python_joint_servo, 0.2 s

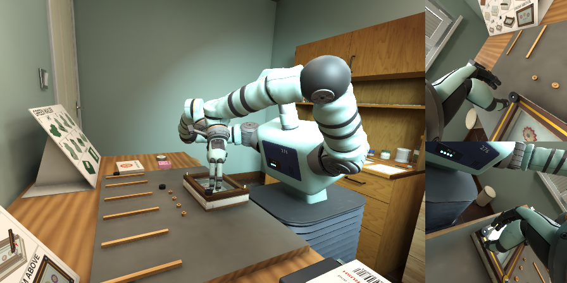R joints 93 53 -38 115 -96 103 117, 421 -51 924, 0 1 -100, -45 89 1, 34, tips 12 16 105, 20 62 105, 5 63 105. L joints 148 51 -108 109 -120 126 -78, 517 135 924, 0 0 -100, -32 -95 0, 34, tips 13 -16 105, 20 -63 106, 5 -63 106. Torso joints 87. Base. Camera 749 594 1131, -43 -88 -19, -90 43 5
right.servo_j([1.615, 0.920, -0.667, 2.008, -1.668, 1.799, 2.044])
right.gripper.move(0.034)
right.move_thumb(0.012, 0.016, 0.105)
right.move_index(0.020, 0.062, 0.105)
right.move_middle(0.005, 0.063, 0.105)
left.servo_j([2.576, 0.895, -1.880, 1.895, -2.100, 2.192, -1.356])
left.gripper.move(0.034)
left.move_thumb(0.013, -0.016, 0.105)
left.move_index(0.020, -0.063, 0.106)
left.move_middle(0.005, -0.063, 0.106)
torso.move(0.087)
base.move(0.000, 0.000, 0.000)

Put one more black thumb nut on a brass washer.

right.servo_j([1.708, 0.917, -0.765, 1.822, -1.599, 1.960, 1.624])
right.gripper.move(0.033)
right.move_thumb(0.012, 0.017, 0.105)
right.move_middle(0.005, 0.062, 0.105)
left.servo_j([2.642, 1.083, -1.892, 2.093, -2.153, 2.072, -1.516])
left.move_index(0.020, -0.064, 0.106)
base.move(0.000, 0.000, -0.001)
